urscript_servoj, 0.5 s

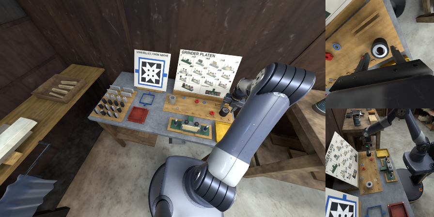R joints 20 49 73 0 58 -4, 555 -174 73, 0 1 -100, -27 -96 -1, 62. Torso joints 467. Base. Camera 13 169 703, 57 13 -81, 22 -97 0
servoj([0.3415, 0.8596, 1.2778, 0.0083, 1.0046, -0.0766])
rq_move(111)
set_torso([0.467])
set_base([0.000, 0.000, 0.0000])

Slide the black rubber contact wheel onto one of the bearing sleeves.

servoj([0.3419, 0.8958, 1.2843, 0.0086, 0.9599, -0.0776])
